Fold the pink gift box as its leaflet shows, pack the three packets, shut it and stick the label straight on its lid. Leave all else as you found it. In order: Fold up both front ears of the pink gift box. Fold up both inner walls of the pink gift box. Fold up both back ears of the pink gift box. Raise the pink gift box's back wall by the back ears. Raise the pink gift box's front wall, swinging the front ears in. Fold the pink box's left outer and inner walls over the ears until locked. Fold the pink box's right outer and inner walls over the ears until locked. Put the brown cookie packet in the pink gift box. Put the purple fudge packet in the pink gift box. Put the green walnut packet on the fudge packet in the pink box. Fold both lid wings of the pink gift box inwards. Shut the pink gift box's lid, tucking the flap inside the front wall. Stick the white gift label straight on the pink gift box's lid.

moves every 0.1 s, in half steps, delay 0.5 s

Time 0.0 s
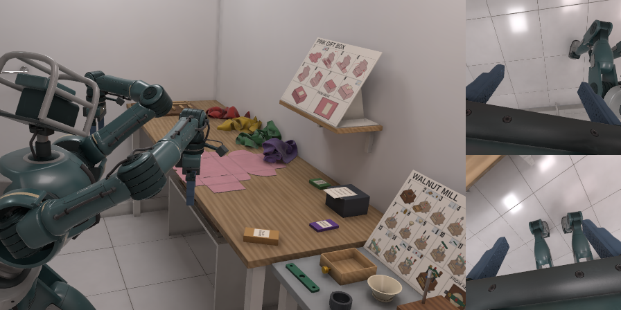C520 R483643557500600500504500400110e461600487 L386644669500600500504500400110e447593624

hold
R500496500 L500496500
R500488500e500490500 L500490500e500490500
R500478500e500476500 L500478500e500476500
R500468500e500466500 L500468500e500464500
R500460500e500460500 L500458500e500460500
R500450500e498456502 L500450500e498456500
R500446500e498454502 L500448500e498456500
R500452500e500456502 L500454500e500456500
R500458500e500458500 L500458500e500456500
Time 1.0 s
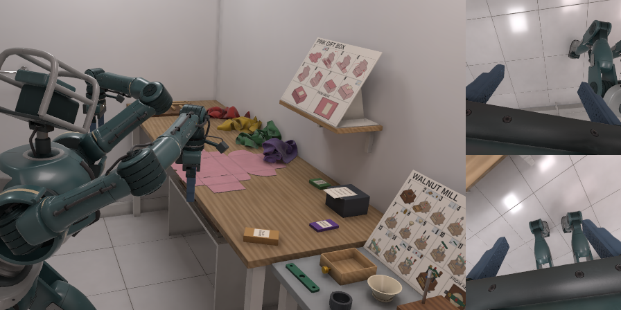C520 R483639557500600500504500400110e461596487 L386639669500600500504500400110e447589624

R500460500e500458500 L500458500e500458500
R500462500e500458500 L500460500e500460500
R500460500e500458500 L500458500e500460500
R500460500e500460500 L500460500e500460500
R500460500e500460500 L500462500e500460500
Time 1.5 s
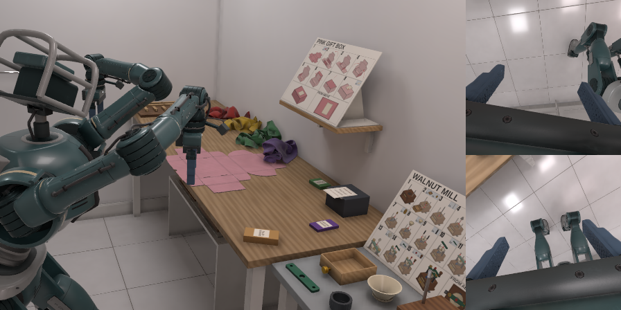C520 R483626557500600500504500400110e461584487 L386627669500600500504500400110e447577624

R500460500e500460500 L500460500e500460500
R500460500e500460500 L500460500e500460500
R500458500e500460500 L500458500e500458500
R500460500e500460500 L500460500e500458500
R500460500e500460500 L500460500e500458500
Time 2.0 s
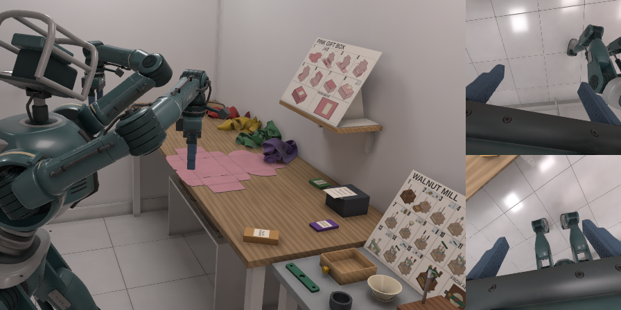C520 R483615557500600500504500400110e461573487 L386616669500600500504500400110e447566624

R500462500e500460500 L500462500e500460500
R500460500e500460500 L500462500e500460500
R500460500e500460500 L500460500e500460500
R500458500e500460500 L500458500e500460500
R500462500e500462500 L500462500e502462500
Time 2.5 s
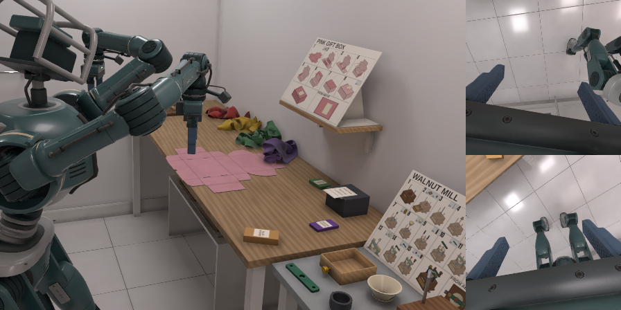C520 R483604557500600500504500400110e461563487 L386605669500600500504500400110e447555624

R500470500e502464498 L500470500e502464502
R500480500e502470498 L500480500e502470502
Le502484502
L500498500
hold
